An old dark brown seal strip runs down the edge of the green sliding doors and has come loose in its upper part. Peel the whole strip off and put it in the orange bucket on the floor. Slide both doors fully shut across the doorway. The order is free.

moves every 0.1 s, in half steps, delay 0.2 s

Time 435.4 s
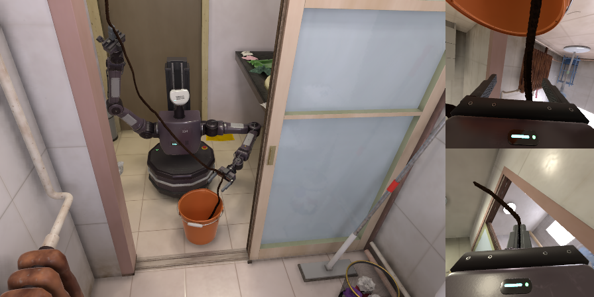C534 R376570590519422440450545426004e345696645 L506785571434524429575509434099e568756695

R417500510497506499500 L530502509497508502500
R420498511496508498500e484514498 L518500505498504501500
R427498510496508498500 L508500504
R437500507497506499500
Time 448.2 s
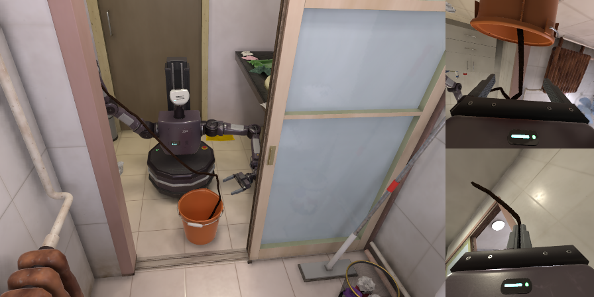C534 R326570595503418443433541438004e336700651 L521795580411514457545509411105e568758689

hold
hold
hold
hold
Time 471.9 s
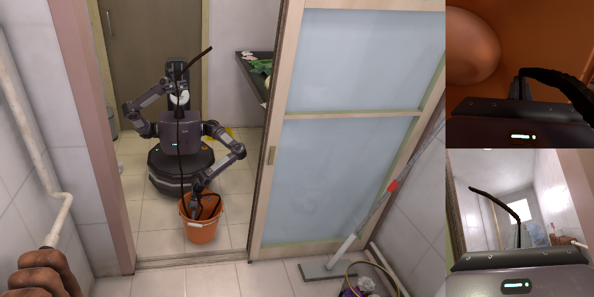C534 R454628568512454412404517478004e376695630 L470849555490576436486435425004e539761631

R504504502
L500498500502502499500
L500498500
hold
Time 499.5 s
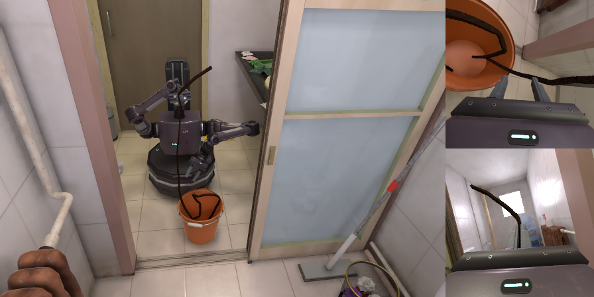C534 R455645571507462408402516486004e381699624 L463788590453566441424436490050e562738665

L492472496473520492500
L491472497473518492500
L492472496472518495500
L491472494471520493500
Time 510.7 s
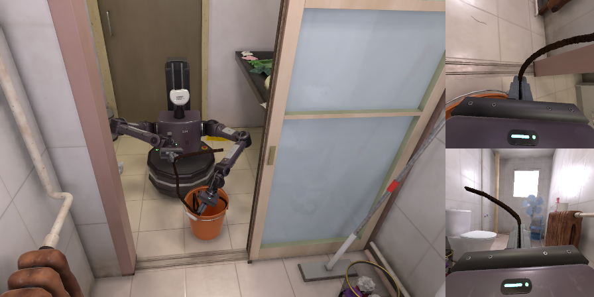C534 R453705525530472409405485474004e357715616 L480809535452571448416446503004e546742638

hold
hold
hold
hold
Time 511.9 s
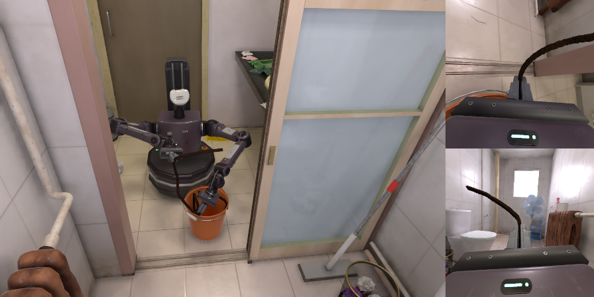C534 R454705525530472409405485474004e357715616 L480809535452571448416446503004e546742638

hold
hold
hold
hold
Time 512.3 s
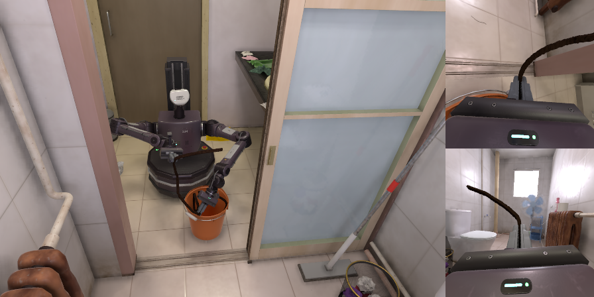C534 R454705525530472409405485474004e357715616 L480809535452571448416446503004e546742638

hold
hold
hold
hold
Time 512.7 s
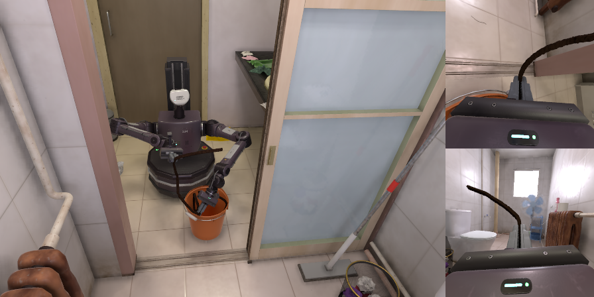C534 R454705525530472409405485474004e357715616 L480809535452571448416446503004e546742638

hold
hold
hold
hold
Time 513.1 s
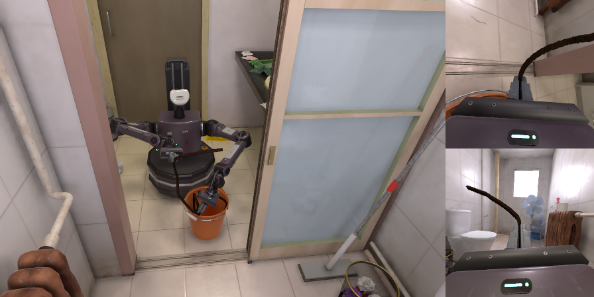C534 R454705525530472409405485474004e357715616 L480809535452571448416446503004e546742638

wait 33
R510500510501496504500 L515492487492498498500
R518502519500494510500 L533486473483496497500
R520502523501494512500 L539486469481496496500
R521500524501496512500 L538482470481496496500
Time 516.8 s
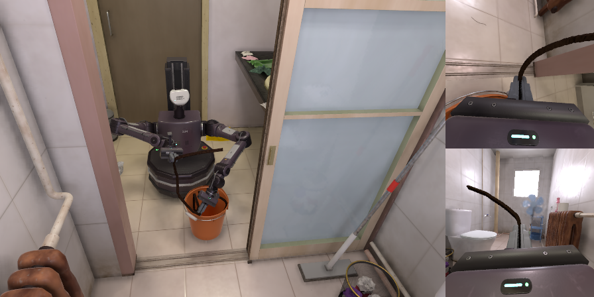C534 R455705527532473409405483472004e357714616 L482808533453569445416447505004e547743639

R525478529503498508500 L529466485479494495500
R527454533505502504500 L521448503477490494500
R528444534508504502500 L515440512477490494500
R531446535508504502500e542482498 L516442513477488494500
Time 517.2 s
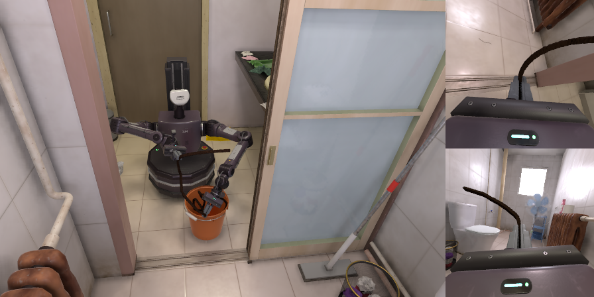C534 R460703532535476410407477470004e359713617 L490802528458561433414450509004e551743643

R528446534507506503500 L516442513478488493500
R528444534507506503500 L516442513479488490500e516484530
R528444534507504500500 L517440510478488489500
R527448533507504500500 L517444510479488490500
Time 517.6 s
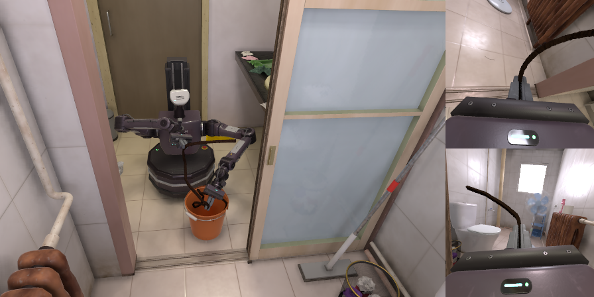C534 R467691539532482407407477472004e369709617 L493790531467550420411456510004e556741651

R516468520 L510466508488492493500
L502488503
R496498501 L497496499499500498500
hold
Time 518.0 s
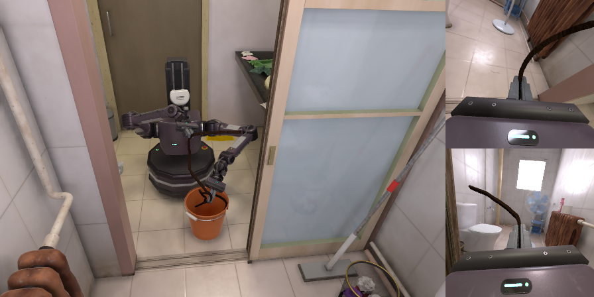C534 R472682545530486406406478474004e375706618 L496781533475542413408462508004e557740654

hold
hold
hold
hold
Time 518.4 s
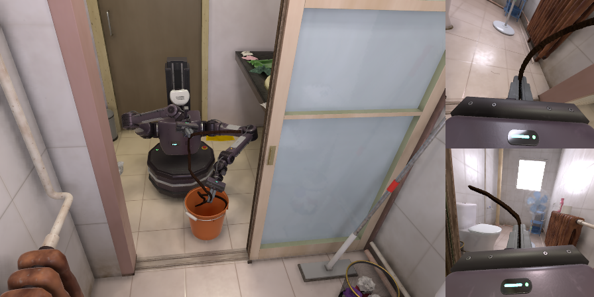C534 R472682545530485406406478473004e375706618 L496781532475542412408462508004e557740654

hold
hold
hold
hold
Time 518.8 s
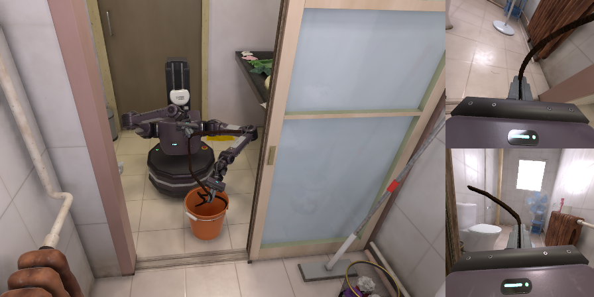C534 R472682545530485406406478473004e375706618 L496781532475542413408462508004e557740654

hold
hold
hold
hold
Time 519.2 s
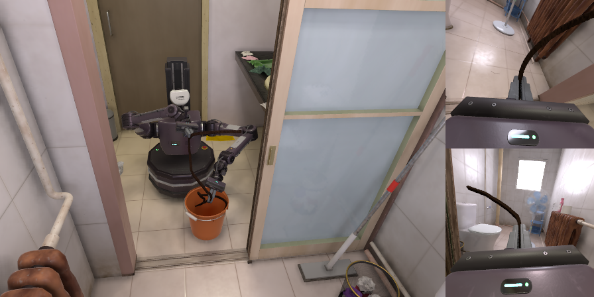C534 R472682545530485406406478473004e375706618 L496781532475542413408462508004e557740654

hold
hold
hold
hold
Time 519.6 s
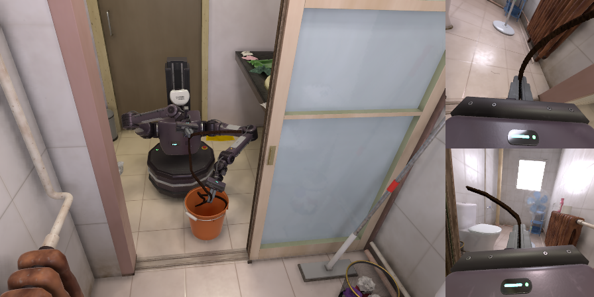C534 R472682545530485406406478473004e375706618 L496781532475542413408462508004e557740654

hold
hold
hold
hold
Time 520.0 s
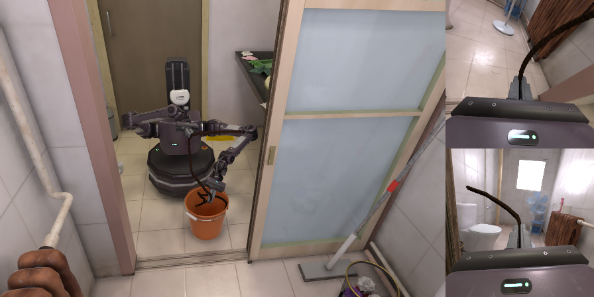C534 R472682545530485406406478473004e375706618 L496781532475542413408462508004e557740654

R504494466 L513492462
R508490437 L524488428
R505496453 L517492447
R499494488498500501500 L506494484
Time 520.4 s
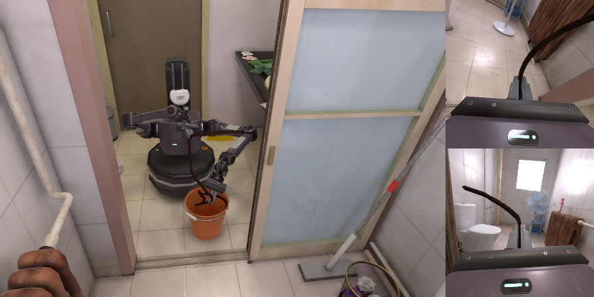C534 R473681537530486406406478474004e377707617 L499780524475542413408462509004e555740650

R498494504
hold
hold
hold
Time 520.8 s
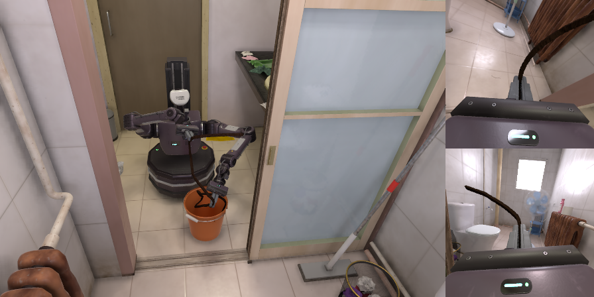C534 R473681536530485406406478474004e378707617 L500779522475542412408462508004e554740649

hold
hold
hold
hold
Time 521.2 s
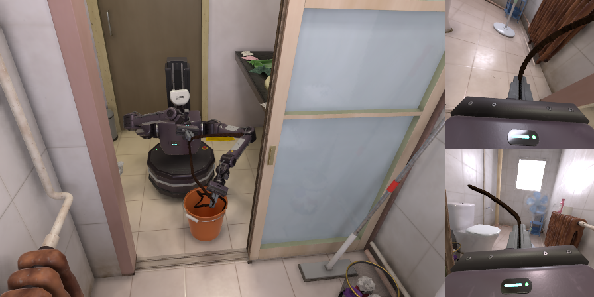C534 R473681536530485406406478474004e378707617 L500779522475542412408462508004e554740649

hold
hold
hold
hold
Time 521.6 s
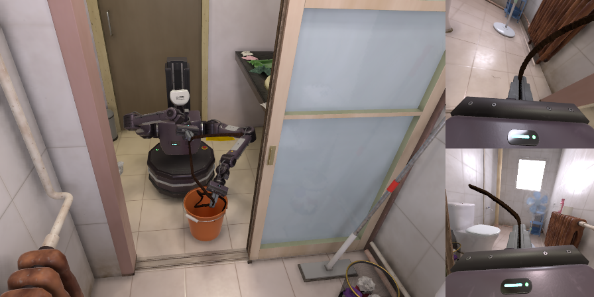C534 R473681536530485406406478474004e378707617 L500779522475542413408462508004e554740649

hold
hold
hold
hold
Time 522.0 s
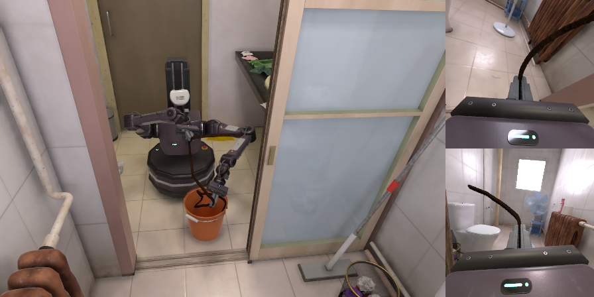C534 R473681536530485406406478474004e378707617 L500779522475542413408462508004e554740649

hold
hold
hold
R496496505 L498494504
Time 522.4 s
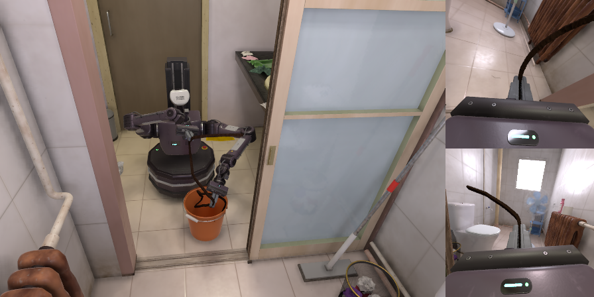C534 R473681536530485406406478474004e378707617 L500779522475542413408462508004e554740649

R489488519499502498500 L496480527496502498500
R481476537498502497500 L493464551495502496500e521488539
R478470546497504495500 L490458560495504496500
R475472546497504495500 L488458561495504496500
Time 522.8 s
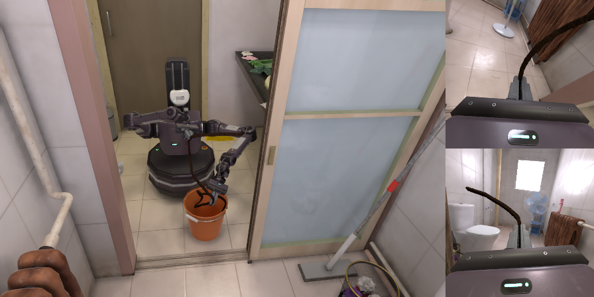C534 R471679540529484406406479475004e376706618 L499775528475540412407464510004e557738653

R479476543497504495500 L489462563493504497500
R479472543495504496500 L489458563493504497500
R479472543495504496500 L489458563495504496500
R478468539498504497500 L491454554495504496500
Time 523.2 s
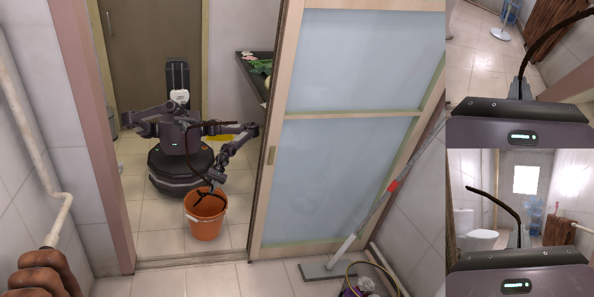C534 R467673549526480405404482478004e374704620 L497766542473536411407466514004e562739664

R492444517499502498500 L501432519496502498500e501482516
R506422494 L510416486e490468492
R506446491 L509440482
R502480499 L503476493
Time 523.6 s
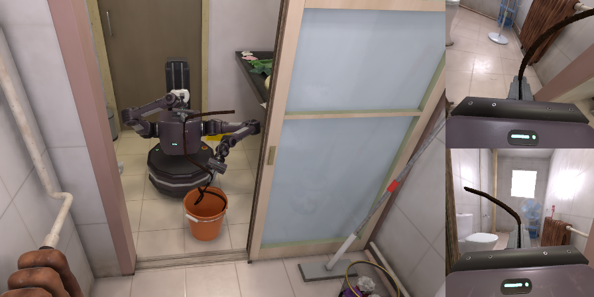C534 R465661553524479405404483480004e376700623 L497753547472535410407468516004e563735668

hold
hold
hold
hold
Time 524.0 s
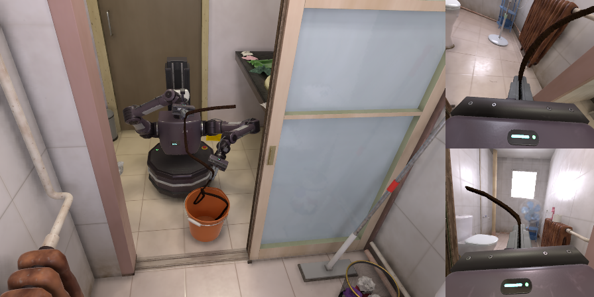C534 R466659553524479405404483479004e377699624 L498750546472534410407467516004e562734668

hold
hold
hold
hold
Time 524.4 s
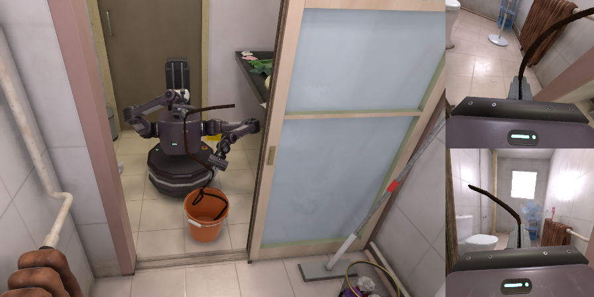C534 R466659553524479405404483479004e377699624 L498750546472534410407467516004e562734668

hold
hold
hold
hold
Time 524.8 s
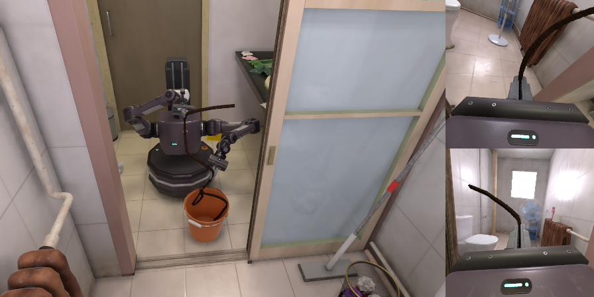C534 R466659553524479405404483479004e377699624 L498750546472534410407467516004e562734668

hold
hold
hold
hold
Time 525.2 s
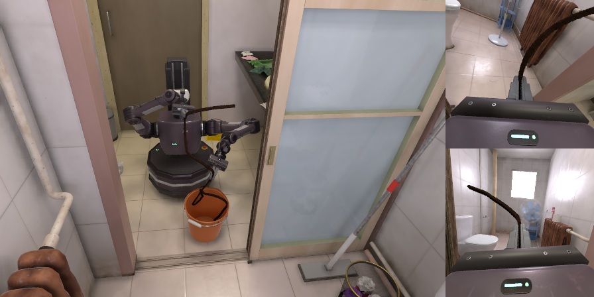C534 R466659553524479405404483479004e377699624 L498750546472534410407467516004e562734668

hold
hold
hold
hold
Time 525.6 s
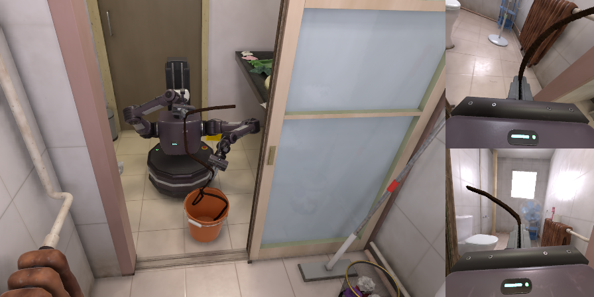C534 R466659553524479405404483479004e377699624 L498750546472534410407467516004e562734668

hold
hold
R489514502 L488514503499504496500
R482532505 L477532508500506493500
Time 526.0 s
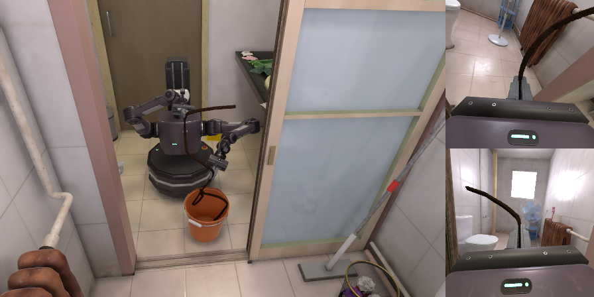C534 R466659553524479405404483479004e377699624 L498750546472534410407467516004e562734668

R476540504 L472540509500508493500
R477538506 L474536508499508491500
R479536505e478512496 L472536509500508490500
R475536502e476512497 L470536509502508492500
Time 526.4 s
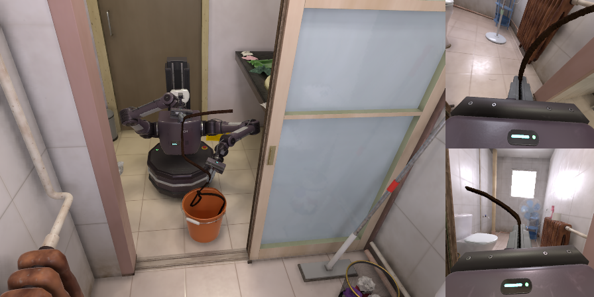C534 R462667553524478405404483479004e371702622 L493758547470536412406473521004e562736666

R465526495e465514495 L457528500e486490473
R451518485e453518495 L443520490
R443512480e448520499 L435514486
R444512478e449522503 L434516484
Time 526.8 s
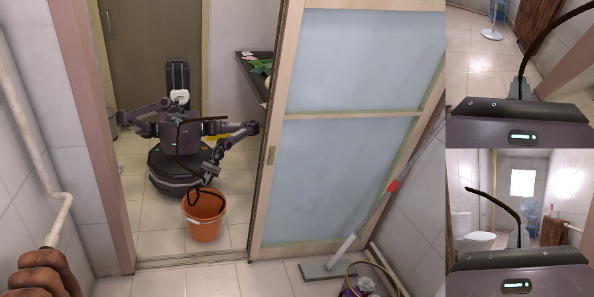C534 R454673552524478405404483480004e363705621 L483765547468538413406476524004e559734661

R445512479 L435514486
R449512481 L441514487
R469506490 L462506494
R489500498 L487500499
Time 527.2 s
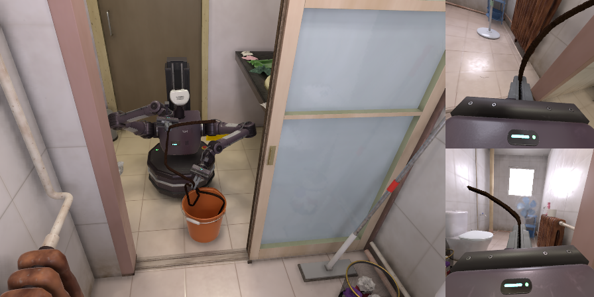C534 R442676547524479405404483479004e352710622 L470768544468538413406476524004e552732650

R499498503499502498500
hold
R501498502
hold
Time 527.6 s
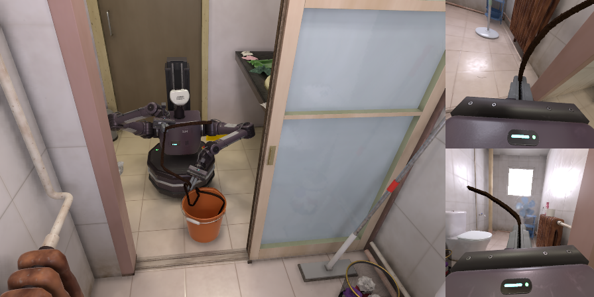C534 R441677547523478405403483480004e351711622 L468769543468538413406476524004e551732649

hold
hold
hold
hold
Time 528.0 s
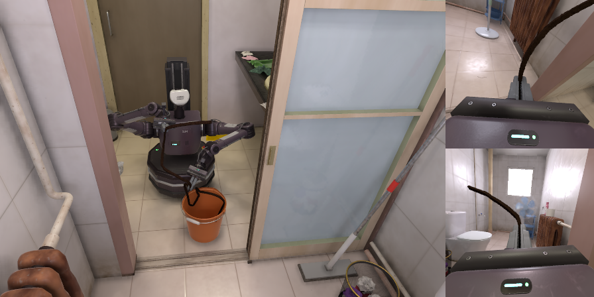C534 R441676547523478405403483480004e351711622 L468769543468538413406476524004e551732648

hold
hold
hold
hold
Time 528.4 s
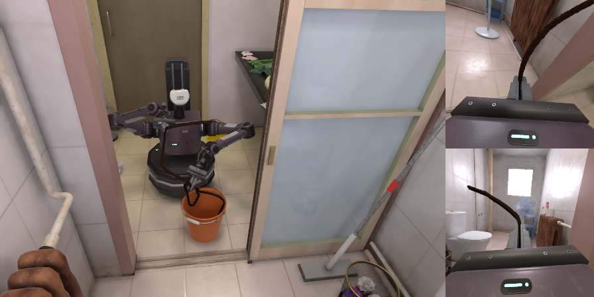C534 R441676547523478405403483480004e351711622 L468769543468538413406476524004e551732648

hold
hold
hold
hold
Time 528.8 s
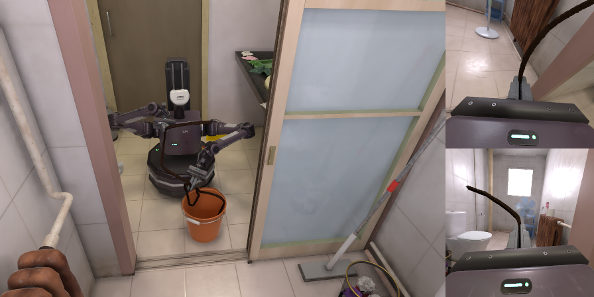C534 R441676547523478405403483480004e351711622 L468769543468538413406476524004e551732649

hold
hold
R514524488 L519526485506498506500
R529548475 L539550469513494513500
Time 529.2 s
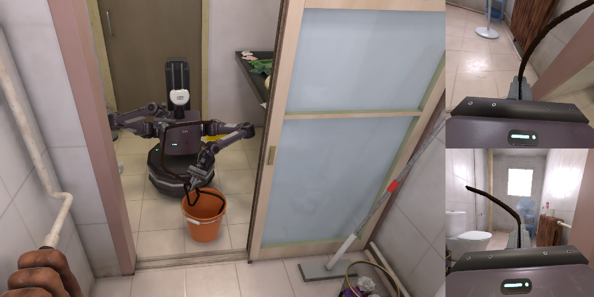C534 R441676547523478405403483480004e351711622 L468769543468538413406476524004e551732649

R538560467 L547564463517494515500
R536556471500500500500 L546558464517492515500e502522492
R534556472 L546558464517492515500e497518488
R534556472 L544558465517492515500e494520485
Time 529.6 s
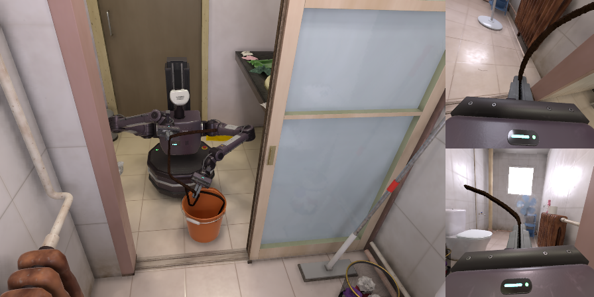C534 R449688540523478405403483480004e355713618 L477781536468545417408464516004e552737647

R536558471 L544560465517490515500
R534552472 L544554465516490513500
R530536470 L537536465510494508500
R525516469 L528516467
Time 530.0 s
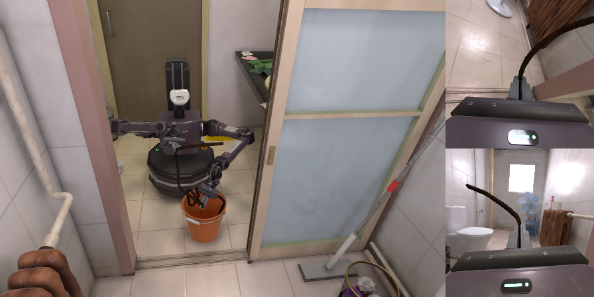C534 R456701533523479405403483480004e361716614 L487794528468552421412453505004e551742644

R522510468 L524508467
R522510468 L523508465
R522510468 L523510465
R520506469 L520508469501498502500
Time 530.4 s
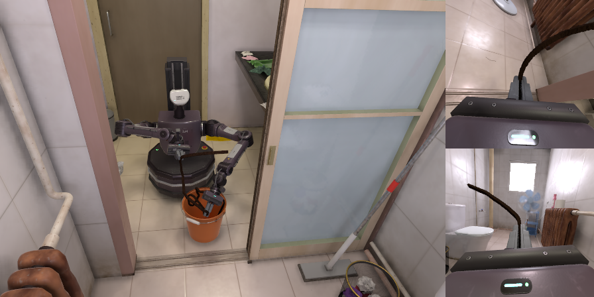C534 R462705526524479405404483480004e367716612 L493798520468553421412452503004e549744641

R512504482 L514504481
hold
hold
hold
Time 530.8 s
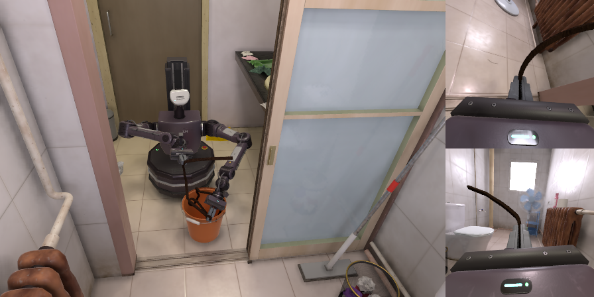C534 R465706521524478405404483480004e371716611 L496799515468553422413451502004e547745638

hold
hold
hold
hold
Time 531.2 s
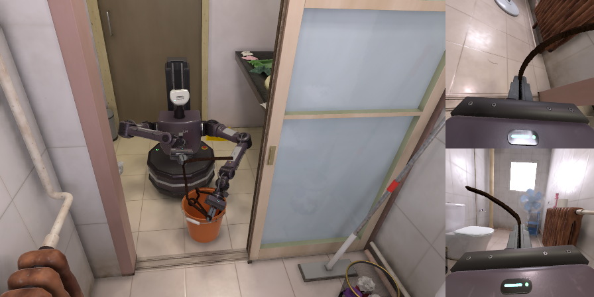C534 R465706522524478405404483480004e371716611 L496799515468553422413451502004e547745638

hold
hold
hold
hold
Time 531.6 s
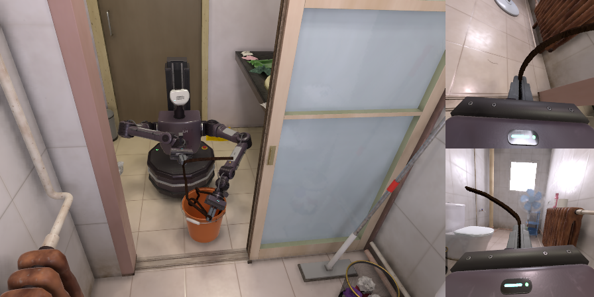C534 R465706522524478405404483480004e371716611 L496799515468553422413451502004e547745638

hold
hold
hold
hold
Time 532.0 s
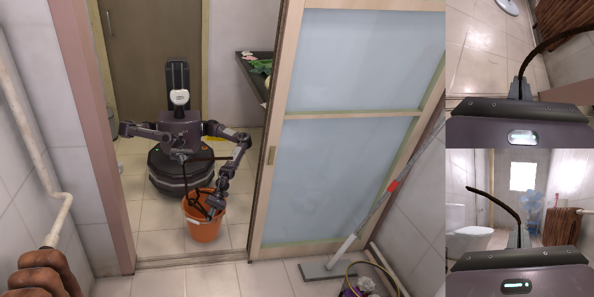C534 R465706522524478405404483480004e371716611 L496799515468553422413451502004e547745638

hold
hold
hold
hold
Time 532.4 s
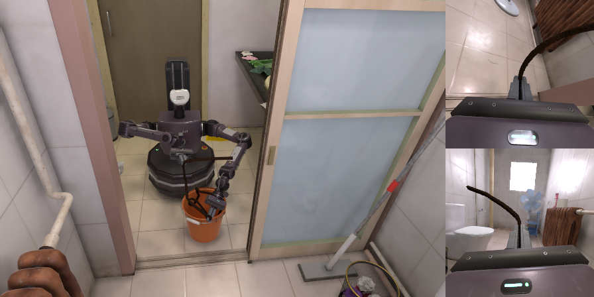C534 R465706522524478405404483480004e371716611 L496799515468553422413451502004e547745638

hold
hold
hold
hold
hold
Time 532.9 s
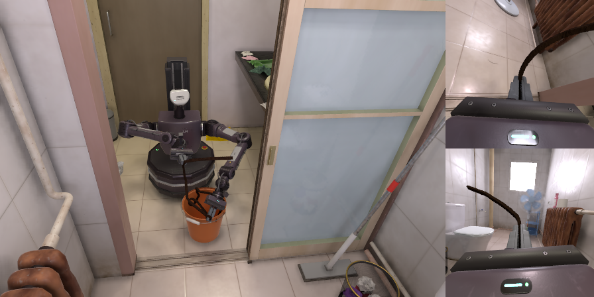C534 R465706522524478405404483480004e371716611 L496799515468553422413451502004e547745638

R513456469 L513456469
R526414439 L528414438
R531396431 L533396427e443462459
R526410439 L527412436
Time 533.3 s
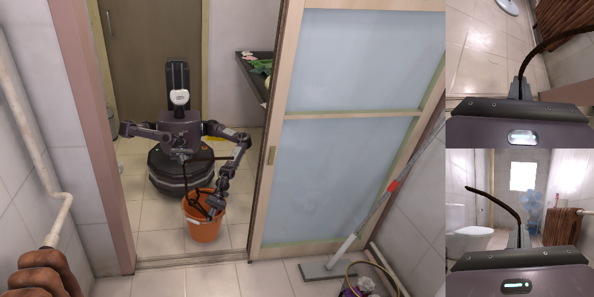C534 R467700517523478405403483480004e378715611 L498793510468553421413451503004e543743635

R515448468 L514446467
L503482491
hold
hold
